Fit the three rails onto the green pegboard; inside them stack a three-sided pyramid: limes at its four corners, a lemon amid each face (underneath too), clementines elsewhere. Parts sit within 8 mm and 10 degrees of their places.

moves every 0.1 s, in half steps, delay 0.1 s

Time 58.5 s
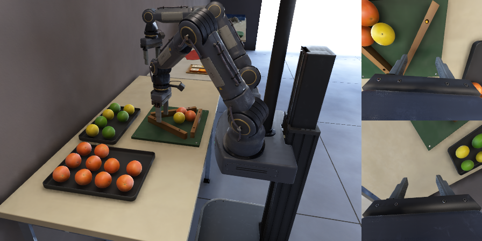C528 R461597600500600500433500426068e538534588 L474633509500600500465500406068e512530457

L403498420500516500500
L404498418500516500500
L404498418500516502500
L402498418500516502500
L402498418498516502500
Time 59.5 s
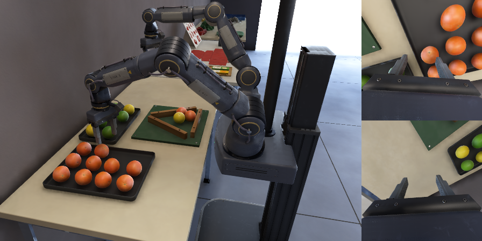C528 R461597599500600500433500426068e539534588 L425636469500600500444501417068e493548442

L486536486
L498522498
L502506500
hold
hold
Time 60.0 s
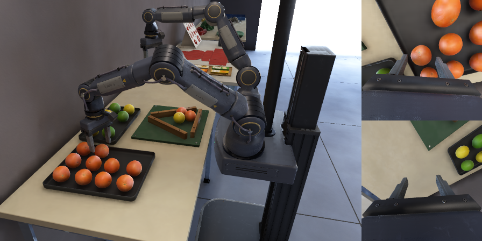C528 R461597599500600500433500426068e539534588 L422641467500600500444500417068e491551442

hold
hold
L502498502
hold
L502498502
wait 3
L502516500500502500500
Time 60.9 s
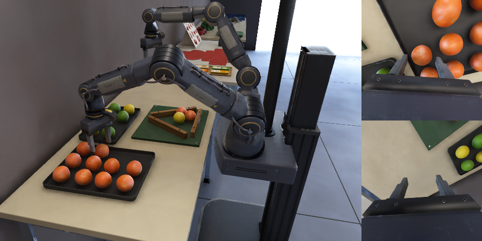C528 R461597599500600500433500426068e539534588 L423641467500600500444500417068e491551442

L502532500500502498483
L502526500
hold
hold
hold
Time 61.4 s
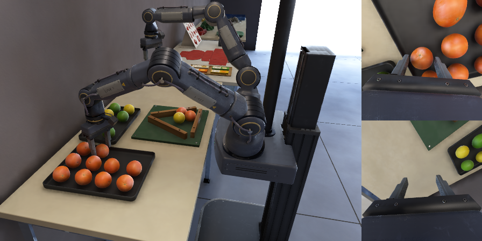C528 R461597599500600500433500426068e539534588 L422645468501600500443500418055e489554443

hold
hold
L502498500500500500497
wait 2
L504478501
L509458509
L529450533
